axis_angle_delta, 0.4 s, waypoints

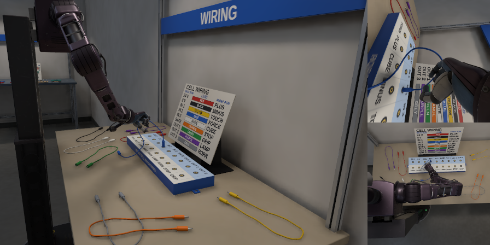R 383 -253 137, 71 -20 -68, 48 84 25, 13, tips 14 22 91, 14 57 91, 6 37 62, -8 34 56, -18 33 50. Base. Camera -29 -1393 481, 45 86 -25, 89 -46 3

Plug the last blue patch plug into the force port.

position: -4.9 1.1 -1.6; rotation: 0.72 0.41 -0.56 28.3; gripper: 1.2; thumb: 0.0 0.0 0.0; index: 0.0 -0.1 0.1; middle: 0.0 0.0 0.0; ring: 0.0 0.0 0.0; little: 0.0 0.0 0.0
base: 0.0 0.0 0.0
